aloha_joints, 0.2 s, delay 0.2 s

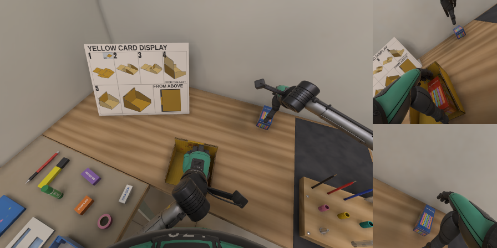R joints 32 57 -42 105 18 -68 74, 546 -326 123, 20 0 -98, 86 -48 18, 96, tips 15 -24 115, 21 116 118, 4 117 119, -13 117 115, -28 114 95. L joints -4 12 -55 121 -32 -73 45, 317 -49 54, 18 -4 -98, -97 18 -18, 96, tips 14 11 123, 21 -114 120, 4 -111 123, -12 -112 119, -28 -98 106. Torso joints 344. Base. Head 0 49. Camera 94 0 575, 63 0 -78, 0 -100 0
[-0.078, 0.207, -0.957, 2.115, -0.555, -1.281, 0.793, 1.00, 0.014, 0.011, 0.123, 0.021, -0.114, 0.120, 0.004, -0.111, 0.123, -0.012, -0.112, 0.119, -0.028, -0.098, 0.106, 0.554, 0.996, -0.729, 1.841, 0.319, -1.181, 1.297, 1.00, 0.015, -0.024, 0.115, 0.021, 0.116, 0.118, 0.004, 0.117, 0.119, -0.013, 0.117, 0.115, -0.028, 0.114, 0.095, 0.344, 0.000, 0.000, 0.000, 0.001, 0.852]

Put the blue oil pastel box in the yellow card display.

[-0.045, 0.247, -0.926, 2.342, -0.453, -1.465, 0.664, 1.00, 0.015, 0.014, 0.122, 0.021, -0.108, 0.123, 0.004, -0.108, 0.124, -0.012, -0.109, 0.121, -0.028, -0.106, 0.101, 0.562, 0.989, -0.731, 1.829, 0.319, -1.179, 1.289, 1.00, 0.015, -0.023, 0.116, 0.021, 0.117, 0.118, 0.005, 0.117, 0.119, -0.013, 0.118, 0.114, -0.028, 0.115, 0.094, 0.343, 0.000, 0.000, 0.000, 0.001, 0.851]
